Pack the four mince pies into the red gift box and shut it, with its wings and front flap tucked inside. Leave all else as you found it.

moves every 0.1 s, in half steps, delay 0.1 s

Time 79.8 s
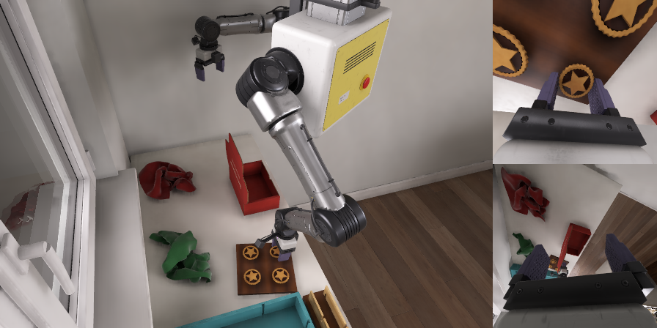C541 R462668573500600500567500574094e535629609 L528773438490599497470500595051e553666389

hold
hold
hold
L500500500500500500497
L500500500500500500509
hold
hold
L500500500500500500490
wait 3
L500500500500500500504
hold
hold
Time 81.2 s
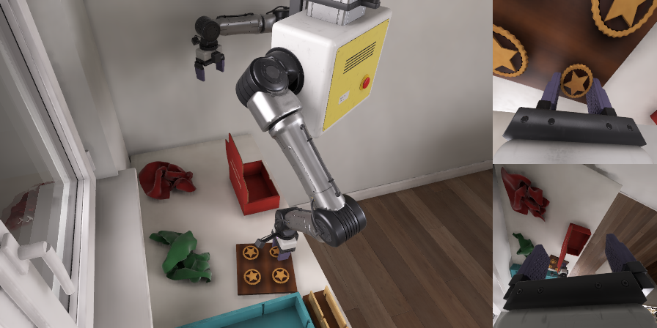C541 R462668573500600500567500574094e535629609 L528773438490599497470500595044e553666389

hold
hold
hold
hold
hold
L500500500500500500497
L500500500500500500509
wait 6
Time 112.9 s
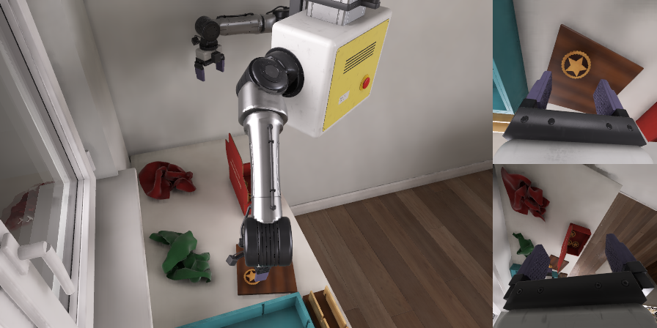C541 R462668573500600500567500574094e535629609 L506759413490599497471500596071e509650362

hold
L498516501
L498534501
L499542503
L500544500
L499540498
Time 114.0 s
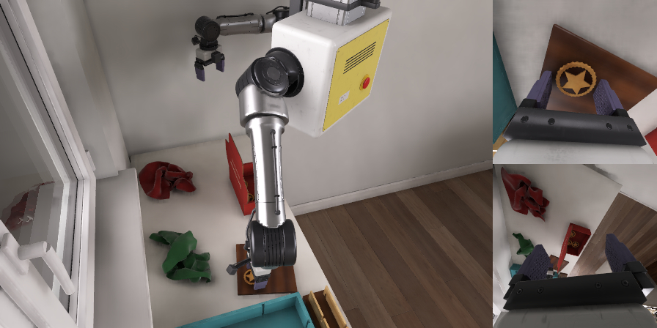C541 R462668573500600500567500574094e535629609 L506772413490599497471500596071e512659368

L502500499500500500497
hold
L500500500500500500497
hold
L500500500500500500497
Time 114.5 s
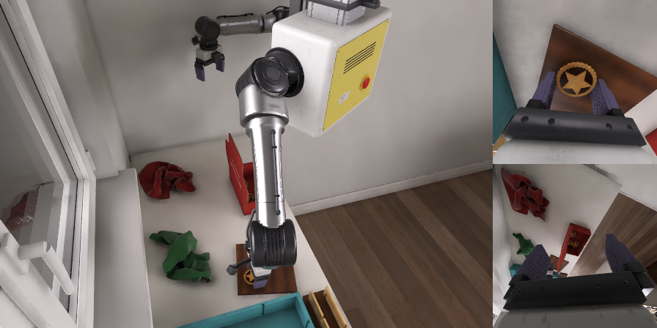C541 R462668573500600500567500574094e535629609 L506772413490599497471500596061e512659368

hold
L500500500500500500497
hold
L500500500500500500497
hold
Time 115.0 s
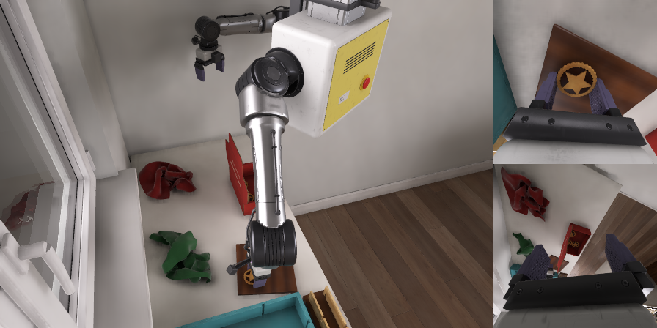C541 R462668573500600500567500574094e535629609 L506772413490599497471500596055e512659368

hold
L500500500500500500497
hold
hold
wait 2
L500472500e487480487
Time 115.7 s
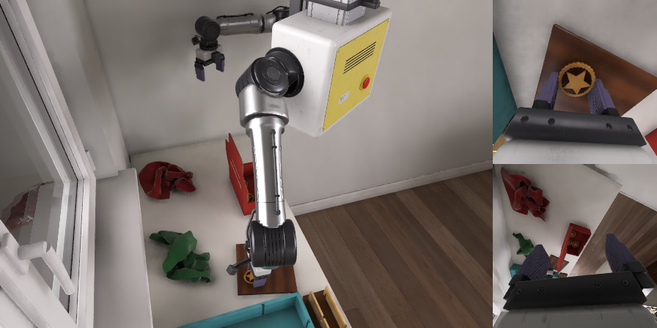C541 R462668573500600500567500574094e535629609 L506772413490599497471500596051e512659368

L500442500
L501424502
L505422511
L514434539e502480489
L522454569e517514508
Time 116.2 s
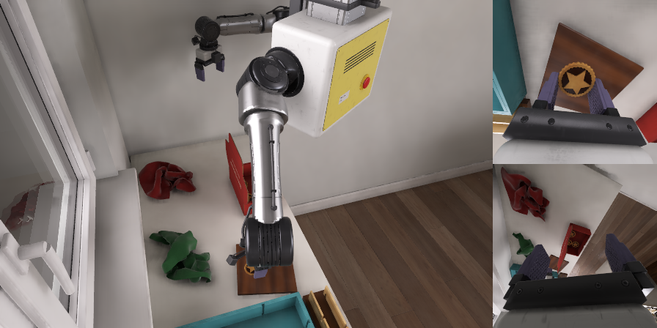C541 R462668573500600500567500574094e535629609 L506758414490599497471500596051e509650362

L531476590e538544528
L536492596e549560542
L535500599e552568552
L533500600e551566558
L532500599e549564563
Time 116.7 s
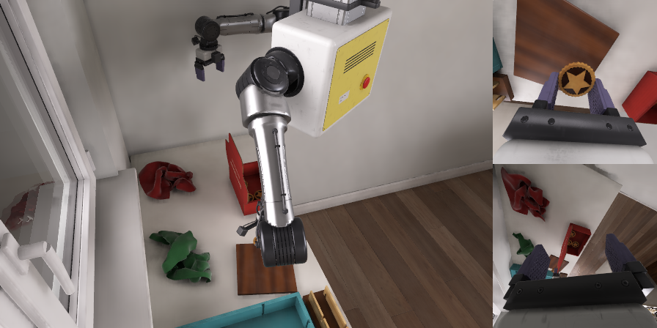C541 R462668573500600500567500574094e535629609 L514751437490599497471500596051e519661370

L528500599e543562568
L516500603e533564574
L501500603e522562579
L491500602e515560584
L485500604e509556588
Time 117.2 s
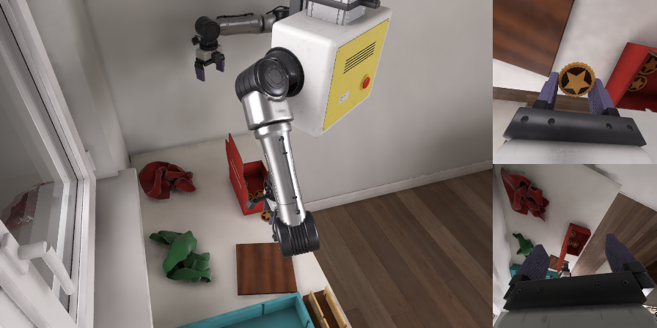C541 R462668574500600500567500574094e535629609 L520751464490599497471500596051e529678389

L482500603e504552592
L481498602e499548592
L484498602e497542596
L482500603e494536598
L482500603e492530599
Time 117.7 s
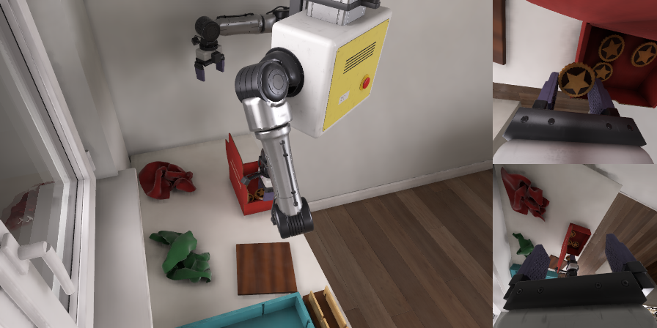C541 R462668573500600500567500574094e535629609 L515751493490599497471500596051e530692414

L481500602e490524600
L484498602e487518600
L484498598
L486498579
L490500557
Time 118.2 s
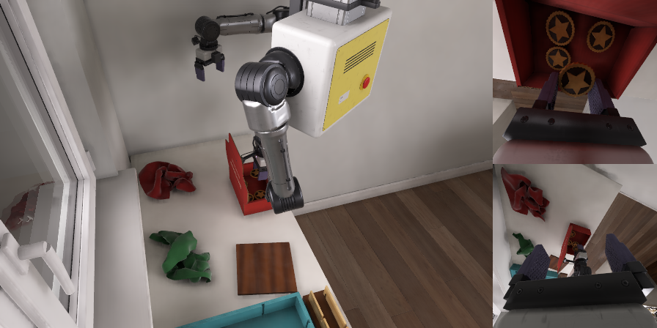C541 R462668574500600500567500574094e535629609 L511751521490599497471500596051e527698441

L496500529
L499500510
hold
hold
hold
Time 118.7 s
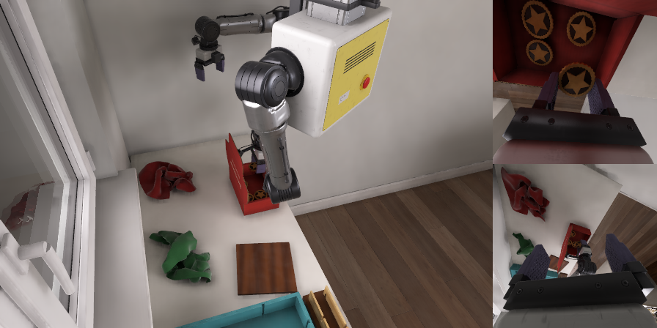C541 R462668573500600500567500574094e535629609 L509751529490599497471500596051e526698450

L500502500
L500520500
L498540501
L500552500
L501558502
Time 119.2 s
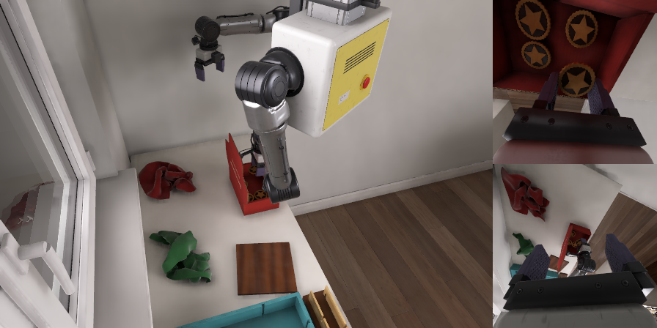C541 R462668573500600500567500574094e535629609 L509757529490599497471500596051e525698450

L501562502e484502513
L500560500
L499552498
L500538500500500500514
L498522501
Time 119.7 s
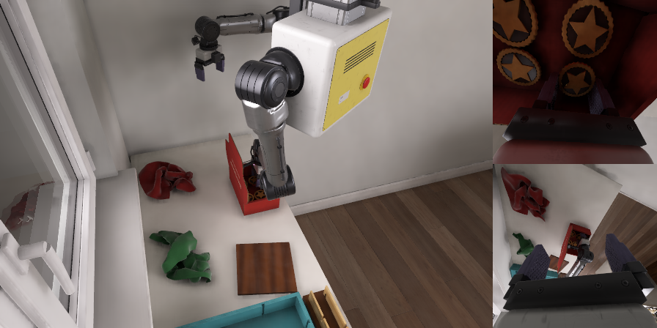C541 R462668573500600500567500574094e535629609 L510773529490599497471500596051e523699454

L498508501
L502502499
hold
hold
hold
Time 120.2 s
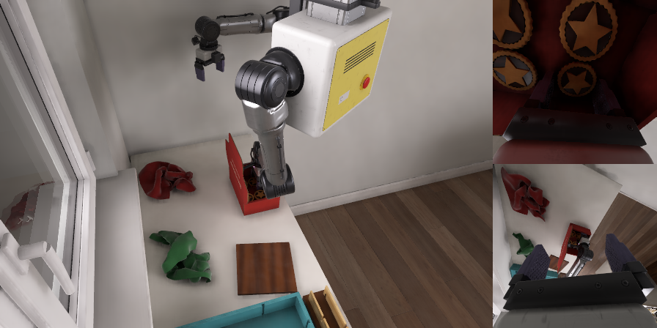C541 R462668573500600500567500574094e535629609 L509775529490599497471500596065e522699455

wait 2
R501508497499490503497
R503514493498480504500
R504522492496472505500
R503524491494466506496
R505526489496464508497
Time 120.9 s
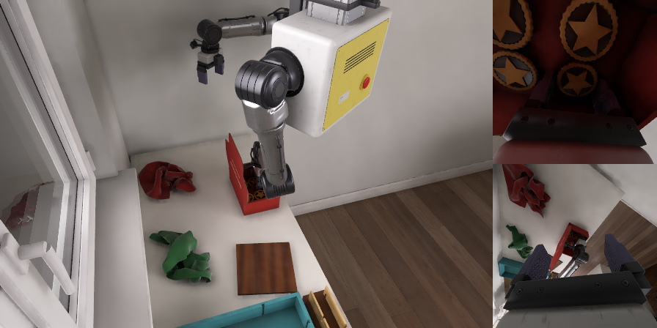C541 R462672572497600498554504584090e537631609 L509775529490599497471500596065e522699455

R505526489496466508500
R505526489496466508497
R505526489494464509500
R505524489496464508497
R507526488494466506500 L500496500
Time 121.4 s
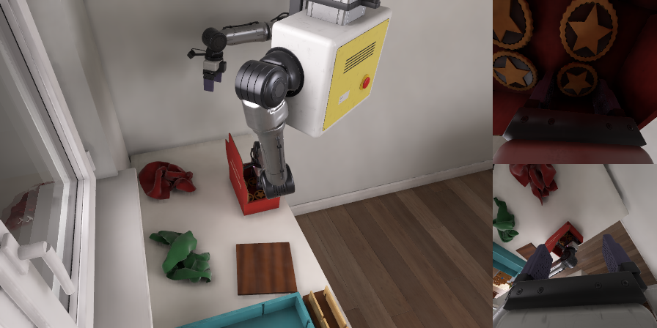C541 R464679569491599491522511597082e541635610 L509775529490599497471500596065e522699455

R507526488494466506497 L500472500
R505526489496464508500 L500444500500500500497
R505526489496464508497 L500424500
R505526489496466508500 L501414497500502500500e507500478
R505524489496466508497 L504414488501512502500
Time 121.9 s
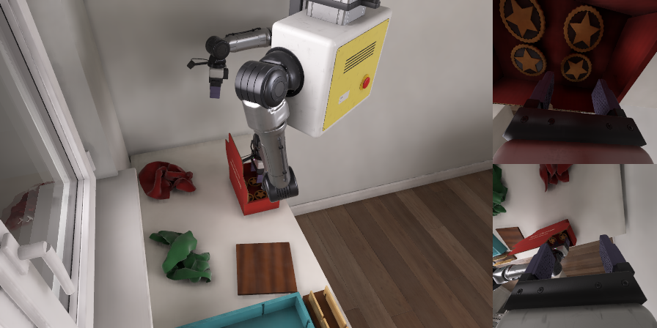C541 R465686566489598483488515598076e544640610 L509762529490599497471500596062e525698451

R505524489496466508500e508506502 L507422474502522506497
R507526488494466506497 L512440463503530508500
R507526488494464506500 L512456461503534508497
R507524488496464508497 L511466459503536508500
R505524489496466508500 L513468458504536509497
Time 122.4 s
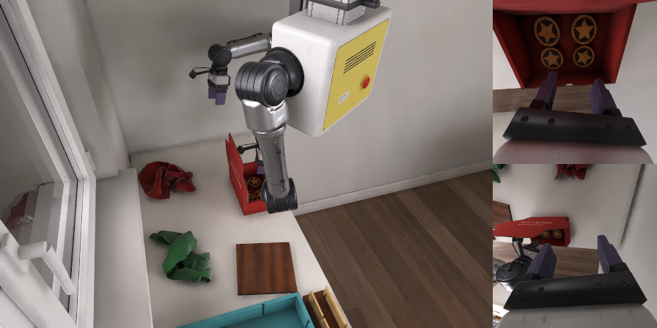C541 R467693563489596475455518587067e545642609 L512744521484599503495496600056e524699439

R508526490496466508497 L514468457504536509500
R507526488496464508500 L513468458504536507497e467494443
R506526491496466508497 L508472458504536507500e461494445
R505526489494466506500 L503474457504536509497e461490445
R508526487494464506497 L499476455504536509500e458488444
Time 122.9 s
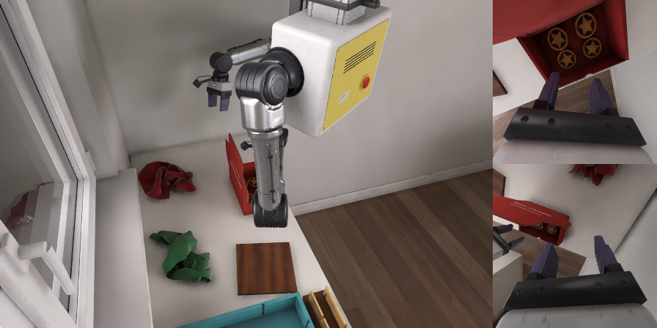C541 R468700560492594468428517567061e547646608 L515736509479597514530493595047e516697423

R507524488496464508500 L494478456504536507497e451484444
R508524490496466508497 L492480455504536507500e446482445
R508524490496466508500 L490482453504536509497
R508526490496464508497 L488484453504536509500
R508526490496464508500 L488484453506534508497
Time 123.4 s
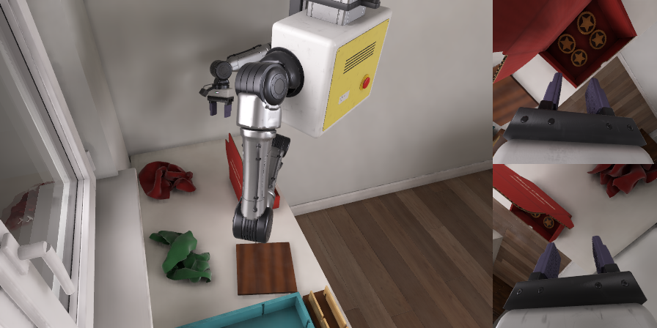C541 R471707557497592461409513538052e546650606 L513730496478594525561493579041e502693408

R506526491496466508497 L489482455504534507500
R508526490494466506500 L490482453503536508497
R508526490494464506497 L490482453504536509500
R507524488496464508500 L489482455506536508497
R508524490496466508497 L490482453504536507500e436448459
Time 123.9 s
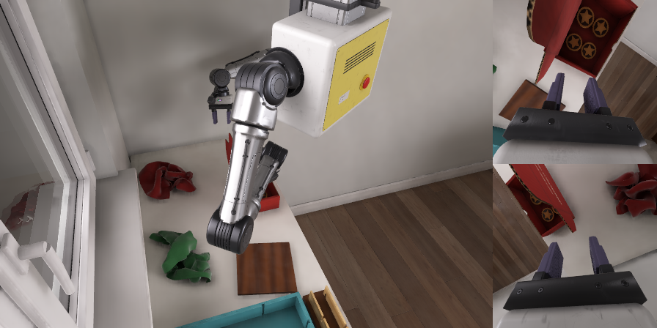C541 R473714554505590457400508505046e545653603 L510725484481591536584496554032e487683394

R506524491496466508500 L486484454503534508500e436444461
R508526490496464508497 L466488456504528507500e429434463
R509530489497466507500 L447494461503522505500
R507538486498478504497 L452514482502512503500
R508540483498490501500 L472532504500504500497
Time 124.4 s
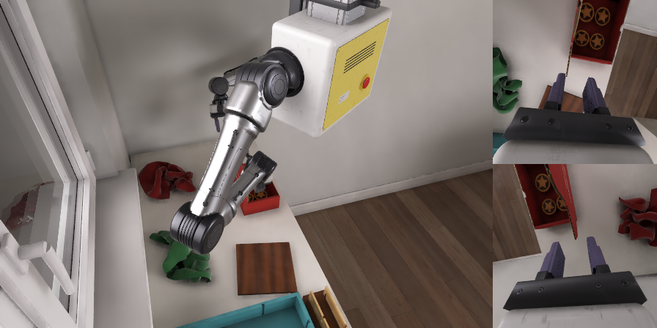C541 R475721551513589457404501473037e543656599 L501722472487589543596500530032e469666383

R508530487500498500497 L488528511500500500500
R501512494 L494512506
R499502498500500500497 L498502501
R500500500
hold
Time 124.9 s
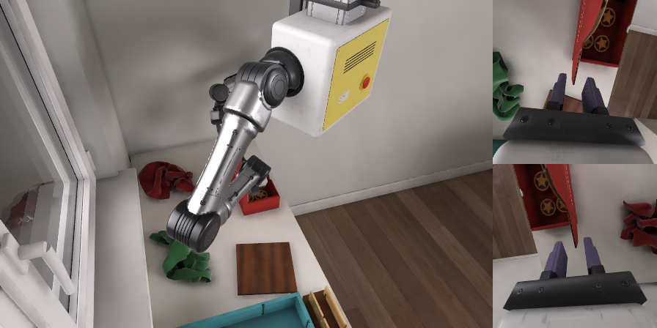C541 R476727549514589457404501471031e542660596 L499727474487589544596500529029e467666384

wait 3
R503516491501500502497e498502497 L498516508500500500497
R507534481501500502496 L496534515
R509542477 L494542521
R507542478 L493542519
R504532485500500500497 L496532515500500500497
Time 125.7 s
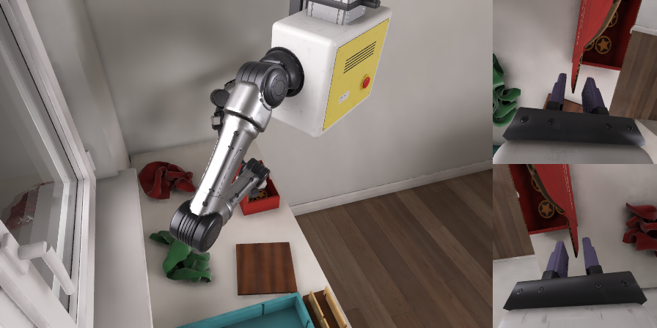C541 R477733546513589457404500471027e541662594 L498733476487589544596500529026e468669387

R503520491500502500500 L497520509500498500500
R505510497500516500497 L502510506500484500497
R508504502500530500500 L508502504500470500500
R514500503500536500497 L512500504500464500497e541524504
R511500502500536500500 L511500505500464500500
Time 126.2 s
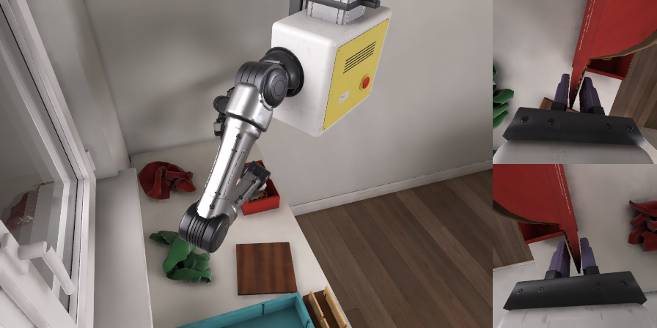C541 R478738544508589456402500482021e544665593 L498738479482589542592500540020e474674389

R507500500498536501497 L509500506500464500497
R512500499498536501500 L509500506500464500500
R513500498500536500500e531502513 L509500506500464500500
R511500498500536500500 L507500507500464500497
R509500496500536500500 L506500508500464500500
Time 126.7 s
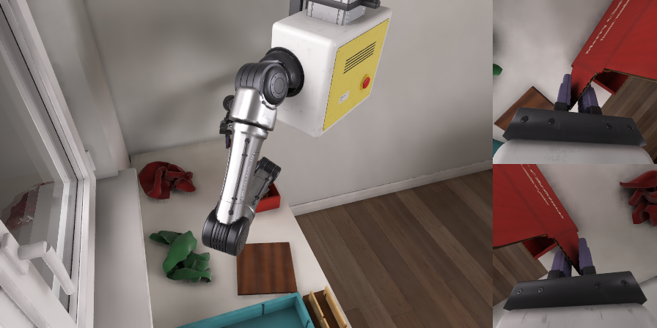C541 R481738544493589455401500516016e554667597 L501738481469589533573500568015e486680390

R511500495500536500497 L507500510500464500497
R510500493500536500508 L507500510500464500500
R508500494498536501497 L505500511500464500497e547520524
R508500494498536501500 L505500511498464501500e546520525
R508500494500536500500 L504500509500464500500e548518525
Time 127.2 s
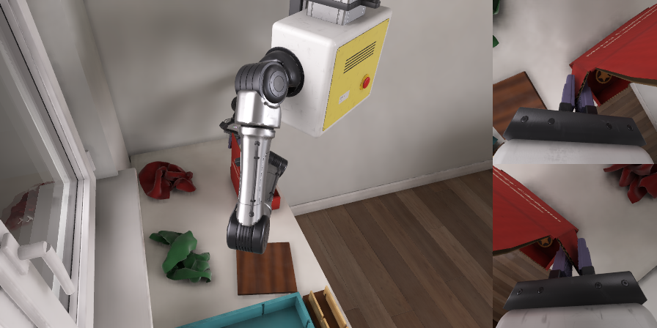C541 R484738543478589460412500548014e562670597 L502738483460589521546500589005e500685395

R509500492500536500500 L504500509501464502497e547516524
R507500493500536500500 L502500511501464502500e545514528
R508502494500538500497 L501500512500464500500e543512529
R506502491500538500500 L501500512502464499500e543512529
R504500492500536500497 L501500509503464501500e543510529
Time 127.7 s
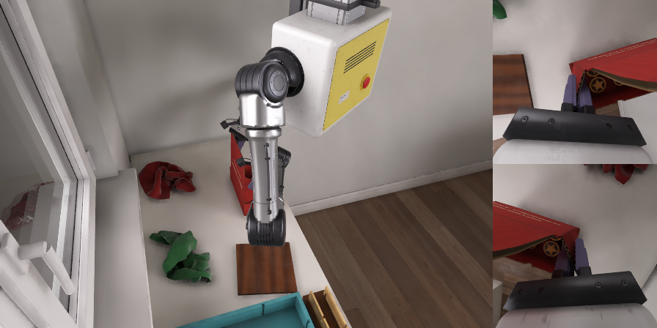C541 R486738541466589470434500575007e571676594 L503738486455589505513501599002e513690403

R506500491500536500500 L501500509501464502508e540510531
R504500495500538500500 L499500510500462500500e538508532
R504500495500536500500 L499500510501464502500e537506533
R506502494498534504500 L502500511499466506500e536506536
R511504495495532511508 L507504510498468511500
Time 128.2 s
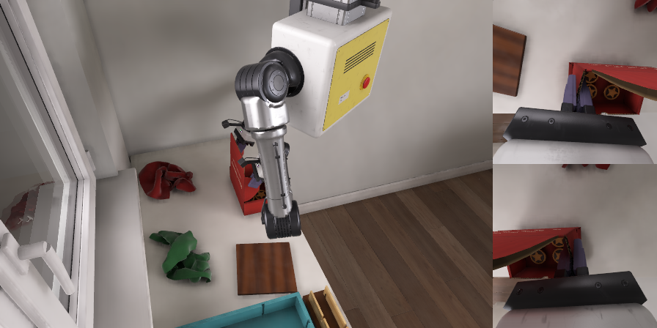C541 R487738539458589483463500593003e577683586 L503738489456589490479500598003e524692411

R519508499492520520500 L514508510496480522500
R525512505490506528500 L523512509491494530500e536500529
R526516507491500533500 L524516508489498534500e545496528
R524518508489500534500 L526518507489500534500e539496529
R523520506489500534500 L523518506489500534500e536496532
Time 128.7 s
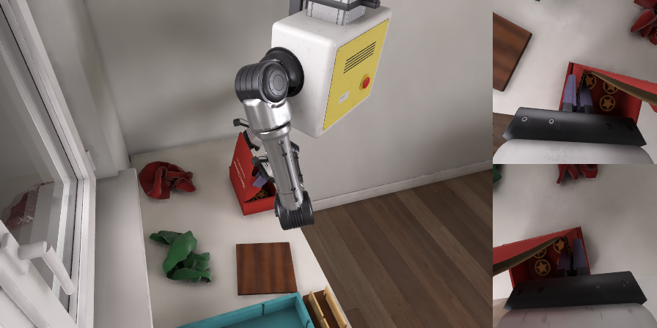C541 R492740539437576484477501597003e593686581 L507740491439576478464498593003e534693420

R521520506491500533500 L521520506491500533500e538494535
R521522506491502533500 L521520506490500531500e540492538
R518524505489502534500 L519522504490500531500e533494543
R518524505491500533500 L518524505491500533500e518500545
R515524504491500530500 L513522506491498530518
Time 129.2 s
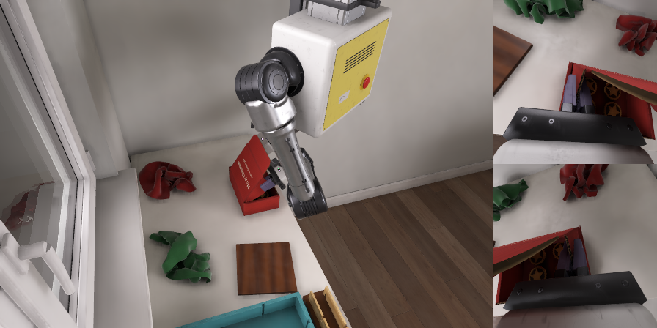C541 R497745540416550478476504597003e607688573 L512746493418550472466496594003e543691430

R508516502495502518500 L508514502495498518500
R504506499499502506500 L503504501499500506500
R502502499500500500500
L500500500500500500500
R500502500
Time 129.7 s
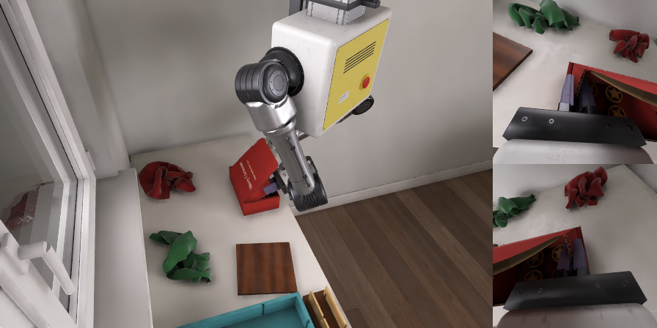C541 R500748541410536476476504597003e610690566 L514749493412536470466495594013e544692437

hold
hold
hold
L527490508497502499500e495502503
L554480512495508496500e505500504
L558478504493516490500e524488482
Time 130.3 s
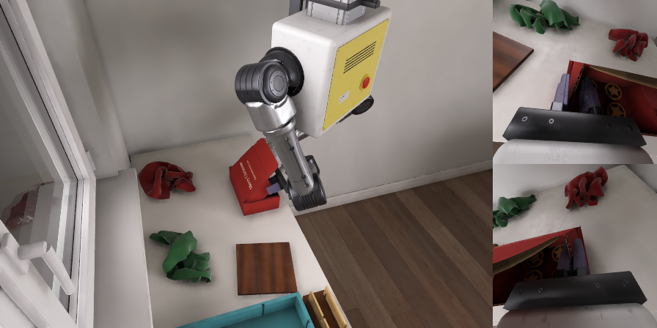C541 R500748541410536476475504597003e610690566 L518747494411536471468497595021e544692437

L548480492495520482500e530482458
L530488480496524476500e522480439
L512494475499524474500e505482429
L506496469499524474500
L504496471499526474500
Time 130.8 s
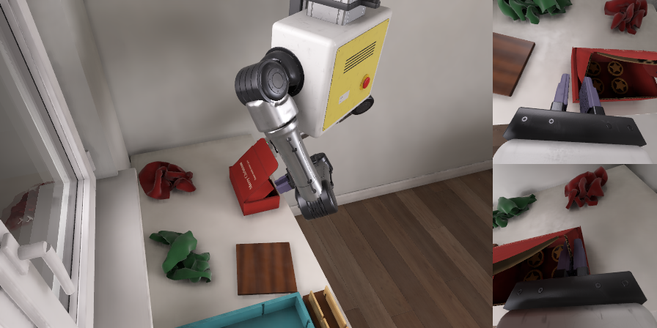C541 R500748541410535476476504597003e610690566 L527744491416553487488504599021e548688425

L506498469501526473500
L506498469501524473500
L507496471499524474500
L509496470499524474540
L506496469500524471540
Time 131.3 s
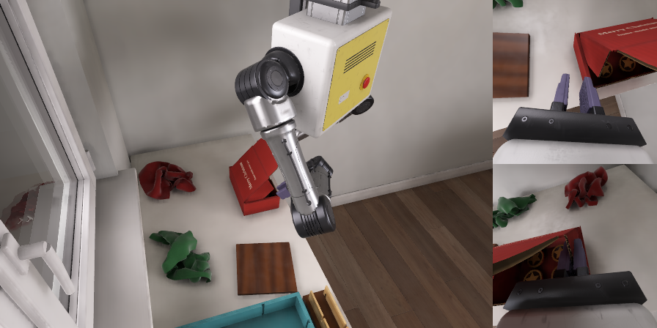C541 R500748541410536476476504597003e610690566 L529743482431572506513504599021e543684406

L503496472498526472540
L494498477498526475540
L489498483497528478540
L477498491497528478540e434500470
L469498497496530479540e425504478
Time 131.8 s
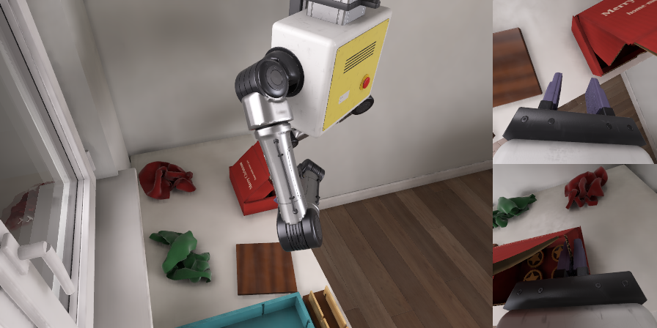C541 R500748541410536476476504597003e610690566 L528742476454587519538500593046e532680392

L464500500494530480540e424504484
L463500498494530480535
L461500500494530480500
L461498500495532482500
L462498501495532482500
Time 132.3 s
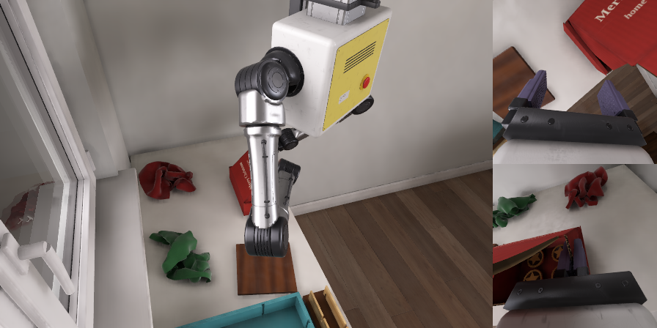C541 R500748541410536476476504597003e610690566 L518741476478595524562495578091e511681388

L463498498494530480500
L461498500494530480500
L461498500494530480500
L463498498494530480500
L462498497494530480500
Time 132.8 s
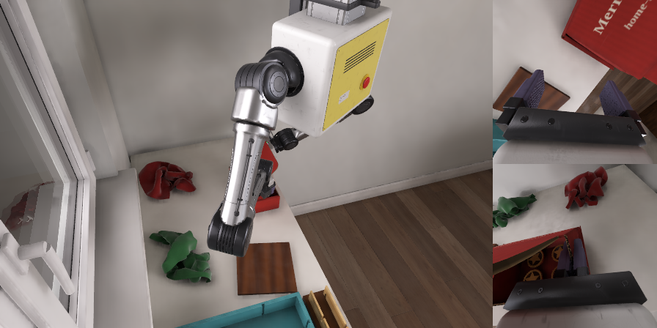C541 R500748541410536476476504597003e610690566 L508741476502598521581486557094e488679388

L462498497494532480500
L461498500494532480500
L462500511496530479500
L461504531497526478500
L465508562500518478500
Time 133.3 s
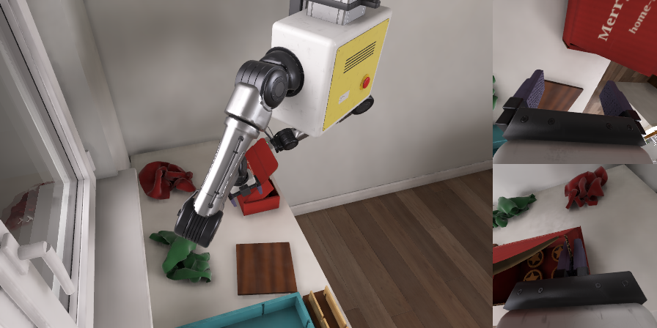C541 R500748541410536476476504597003e610690566 L497741477526596513590471533094e468675394

L468512589503510479500
L474516602504504481500
L477518602503500483500
L481518594504500485500
L488518583504500488500
